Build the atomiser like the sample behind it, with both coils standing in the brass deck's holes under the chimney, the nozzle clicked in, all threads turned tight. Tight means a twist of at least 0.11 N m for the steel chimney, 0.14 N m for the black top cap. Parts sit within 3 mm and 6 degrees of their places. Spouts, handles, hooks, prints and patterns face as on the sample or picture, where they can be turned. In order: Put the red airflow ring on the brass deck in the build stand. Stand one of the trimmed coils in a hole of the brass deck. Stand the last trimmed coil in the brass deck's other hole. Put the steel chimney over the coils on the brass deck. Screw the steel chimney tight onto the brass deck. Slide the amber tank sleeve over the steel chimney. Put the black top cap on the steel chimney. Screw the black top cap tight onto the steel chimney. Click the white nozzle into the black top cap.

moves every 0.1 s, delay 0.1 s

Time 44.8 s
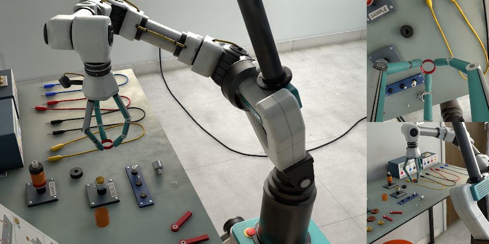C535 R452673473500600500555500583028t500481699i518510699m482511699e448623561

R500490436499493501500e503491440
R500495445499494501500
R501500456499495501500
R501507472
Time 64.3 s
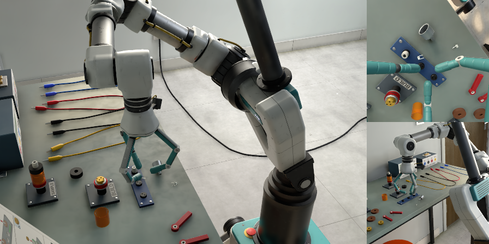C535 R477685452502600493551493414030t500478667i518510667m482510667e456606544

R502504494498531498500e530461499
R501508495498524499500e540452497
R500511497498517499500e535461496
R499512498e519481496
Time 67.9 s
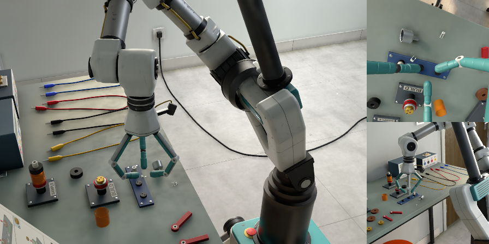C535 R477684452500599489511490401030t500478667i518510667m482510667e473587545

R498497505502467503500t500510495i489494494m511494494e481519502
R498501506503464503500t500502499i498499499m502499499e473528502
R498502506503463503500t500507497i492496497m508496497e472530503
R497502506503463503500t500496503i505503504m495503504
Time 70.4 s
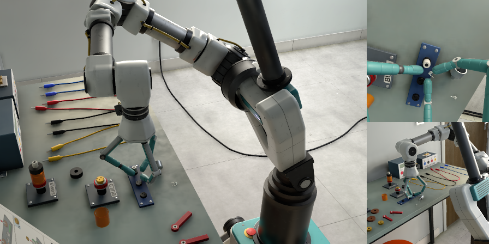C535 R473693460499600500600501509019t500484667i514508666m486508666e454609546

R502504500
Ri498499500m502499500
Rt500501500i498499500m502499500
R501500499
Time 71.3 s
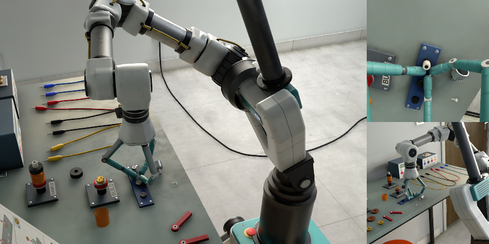C535 R473694460499600500600501509007t500490667i509505668m491505668e454610546

Rt500505500
Rt500500499i498500499m502500499
Rt500500499i496498498m504498498
hold
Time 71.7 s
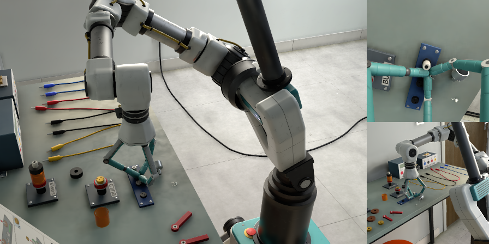C535 R473694460499600500600501509004t500495667i509505668m491504668e454610546

hold
hold
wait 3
R501497500
R501494500
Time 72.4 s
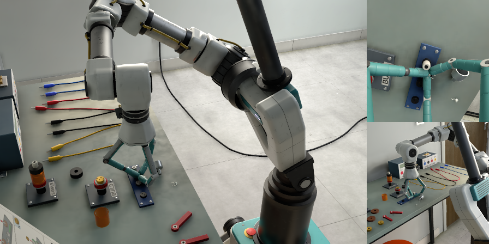C535 R473694460499600500600501509003t500494666i509504668m492503668e454610546

R501491500
R501489499
R501488499
R501488499
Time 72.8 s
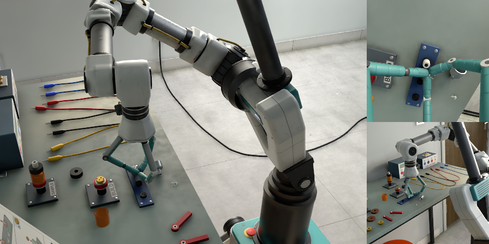C535 R473692460500600500600500509003t500494666i509503668m492503668e454609546

hold
hold
hold
hold
R501493499499500501500
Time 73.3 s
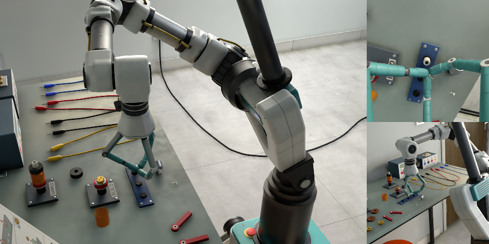C535 R473689460500600500600501509003t500494666i509503668m492503668e455608547

R500488498499499504500
R497485496497498511500
R493485494495496519500e517476500
R491487492493495525500e517476500
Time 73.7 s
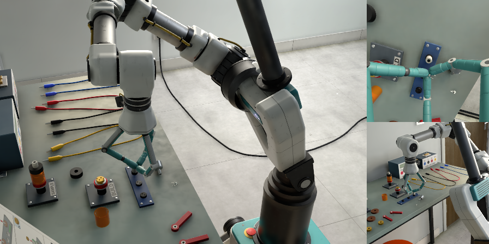C535 R472687460495600498599505510003t500494666i509503668m492503668e456606547

R490488491493495527500e512483498
R489490491493495527500e508490494
R488492491494495528500e503496491
R488491491494495528500e499503486
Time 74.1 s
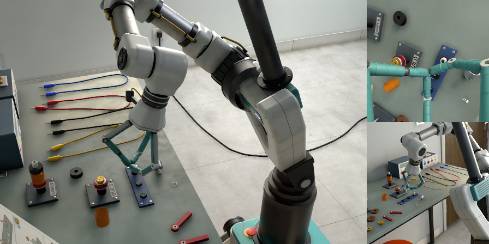C535 R466682456463592488591538514003t500494666i509503668m492503668e461599546

R489491490495496528500e499502482
R488492490495496528500e498505478
R488492490495496528500e503500476
R488492490495496529500
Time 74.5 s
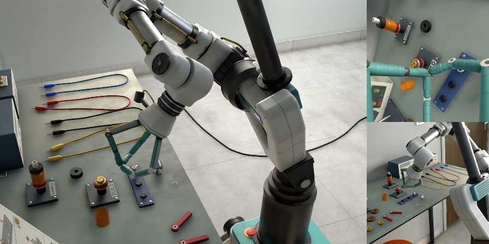C535 R459678452436574480573567515003t500494666i509503668m492503668e462599540

R487493490495497529500
R487494490496497529500
R487494490497498528500
R486494490497498528500
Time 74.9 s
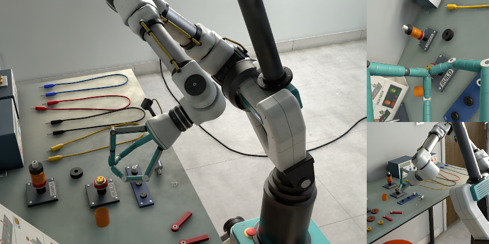C535 R453675449416548474546588513003t500494666i509503668m492503668e466596530

R486495490497498528500e521498454
R487498491497499527500e521502451
R488501492497499524500e524503451
R493505494498499517500e517506461
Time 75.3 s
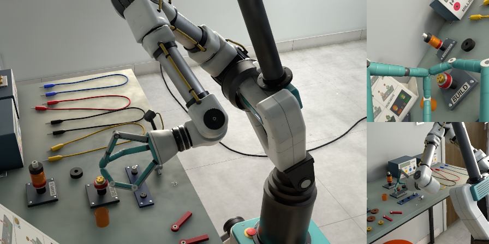C535 R448672446407522471519598511003t500494666i509503668m492503668e473594515

R496507496e510509474
R499506499500500504500
R500504500
hold
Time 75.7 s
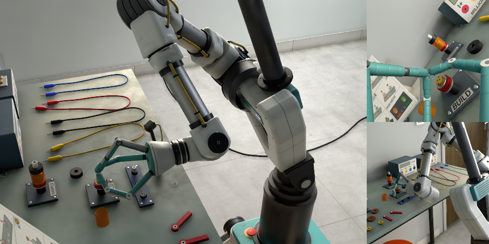C535 R445673444405506470504600509003t500494666i509503668m492503668e478596504

hold
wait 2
R502500500500501501500
R502501500501501502500
R502502500501501502500
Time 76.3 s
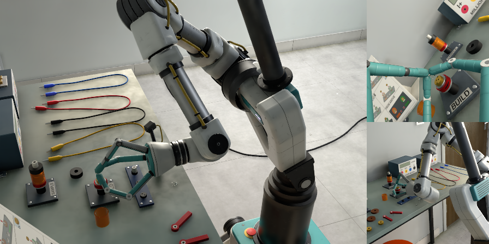C535 R445673444405506470504600509003t500494666i509503668m492503668e478596503

R501502499501501503500
R501501500
hold
hold
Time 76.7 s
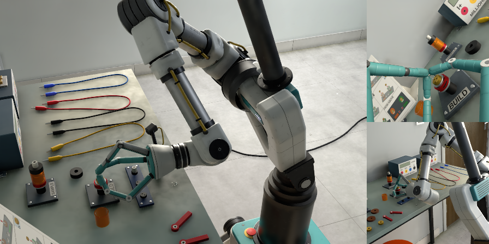C535 R445674445404504472501600510003t500494666i509503668m492503668e479598501

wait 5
R501500499
hold
hold
R501500500
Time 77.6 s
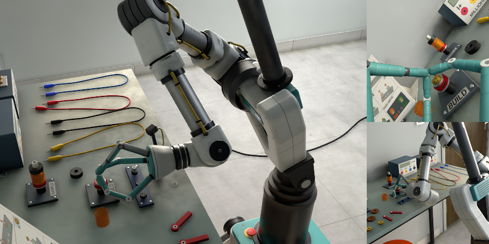C535 R445675445404503472501599510003t500494666i509503668m492503668e479598500

hold
hold
R502500499
hold
hold
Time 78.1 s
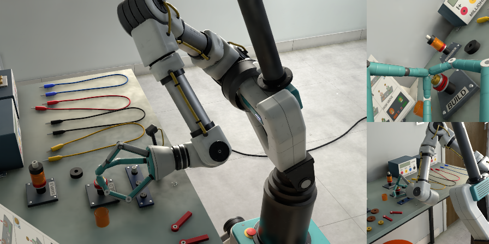C535 R445675445404503472500600510003t500494666i509503668m492503668e479598500

hold
R501499500
hold
hold
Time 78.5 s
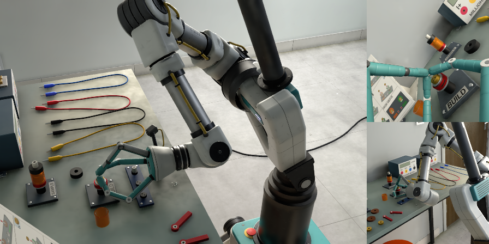C535 R445675445404503472500600510003t500494666i509503668m492503668e479598500

hold
hold
hold
hold
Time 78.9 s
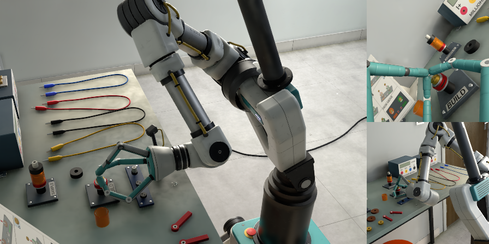C535 R445675445404503472500600510003t500494666i509503668m492503668e479598500

hold
hold
hold
hold
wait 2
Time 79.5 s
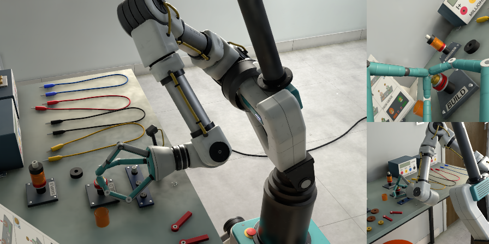C535 R445675445404503472501600510003t500494666i509503668m492503668e479598500

hold
hold
hold
hold
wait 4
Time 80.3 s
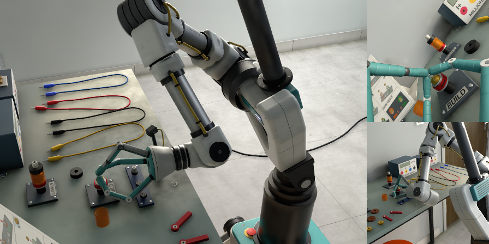C535 R445675445404503472501600510003t500494666i509503668m492503668e479598500

hold
hold
hold
R501499499
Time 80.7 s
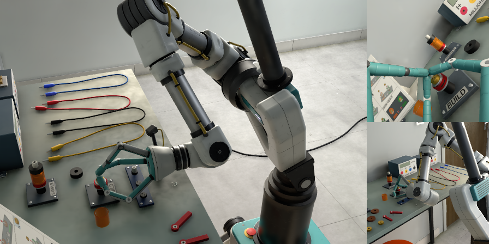C535 R445675445404503472501600510003t500494666i509503668m492503668e479598500

R501500499
hold
hold
R501499499
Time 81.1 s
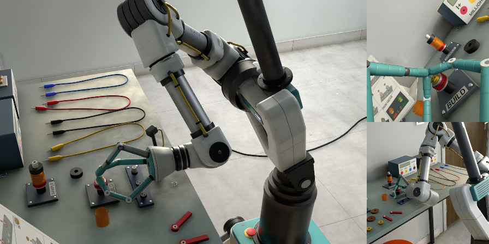C535 R445675444404503472501599510003t500494666i509503668m492503668e479599500

hold
hold
hold
hold
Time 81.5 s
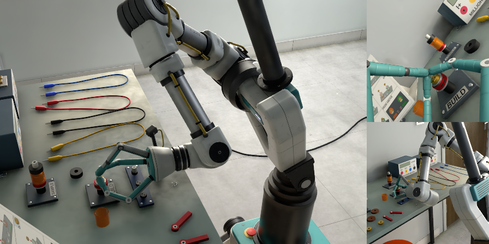C535 R445675444404503472501599510003t500494666i509503668m492503668e479599500

Rt500499500i497500499m503500499
Rt500494501i501502500m499503500
Rt500490501i505505500m494505500
Rt500490501i507505500m493505500
Rm493505500
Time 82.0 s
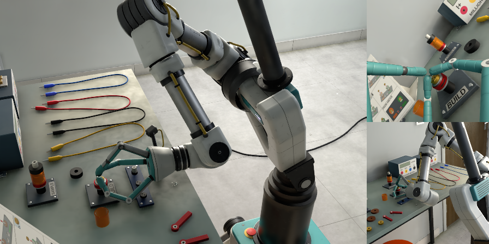C535 R445675444404503472501600510007t500490667i509505668m491504668e479599500

hold
Rt500499500m499501500
hold
Rm501499500
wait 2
R502493500
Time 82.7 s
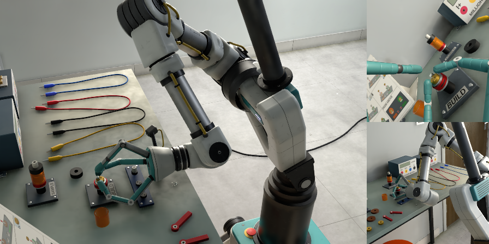C535 R445675444404503472501600510023t500482668i516509668m484509668e479599500

R503487500503500500500
R508485501512500498500
R513487502522499496500
R518493503531497494500
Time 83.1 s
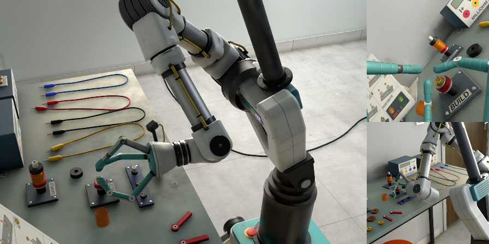C535 R446673445404505472501599514023t500482668i516509668m484509668e480596502

R520497503536495492500e498485529
R521500503538492492500e491492530
R521502503538491491500e480502530
R521502504537489492500e480503528
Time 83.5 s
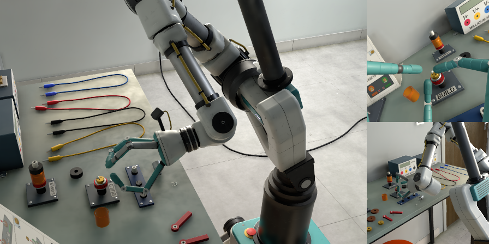C535 R453673446407526473507583556023t500482668i516509668m484509668e481590511

R521502503536487491500e475511526
R521502503536485491500e479509524
R520503503535484491500
R520503503534482491500e482511519
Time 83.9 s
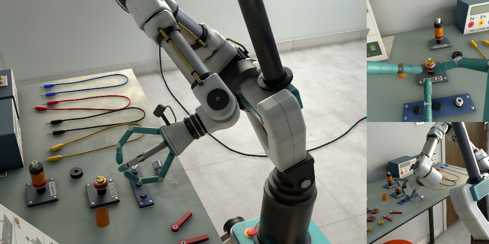C535 R460675448415547475503551586023t500482668i516509668m484509668e474591520

R520502503533480491500e478517517
R520503503532478490500
R519503503531477490500
R520503503530476490500
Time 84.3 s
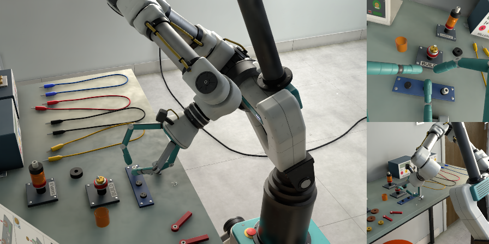C535 R467678449427564478485515598023t500482668i516509668m484509668e468595525

R520503503529474490500
R520503503527473489500
R519503503526472488500
R519503503524471488500
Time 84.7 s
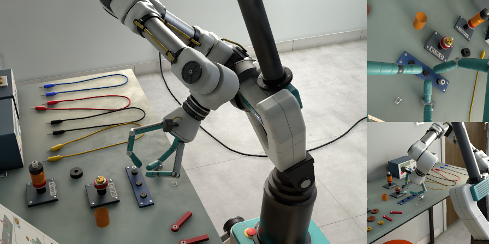C535 R475680451441579483456487589023t500482668i516509668m484509668e464599529

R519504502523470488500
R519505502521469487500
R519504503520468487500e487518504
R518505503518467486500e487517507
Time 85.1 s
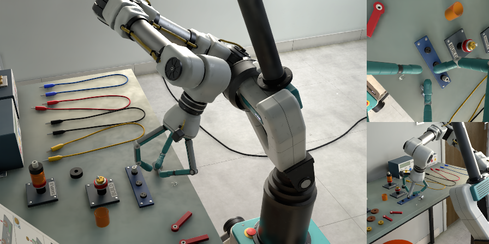C535 R482683452459591488426475562023t500482668i516509668m484509668e459605530

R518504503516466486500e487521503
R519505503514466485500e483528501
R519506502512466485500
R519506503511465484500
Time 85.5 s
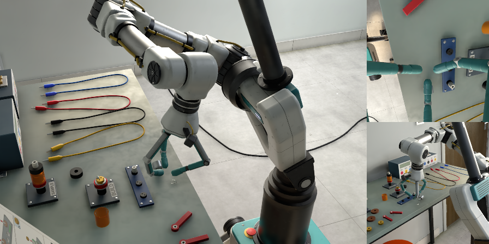C535 R490685454479598493405481524023t500482668i516509668m484509668e455611531

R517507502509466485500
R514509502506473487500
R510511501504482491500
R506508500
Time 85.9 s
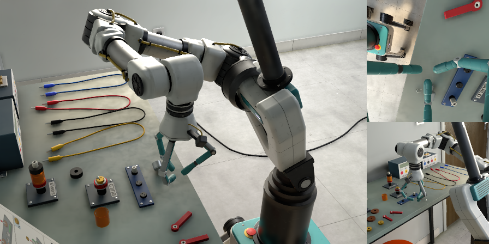C535 R496688455497600499401497486023t500482668i516509668m484509668e450622529

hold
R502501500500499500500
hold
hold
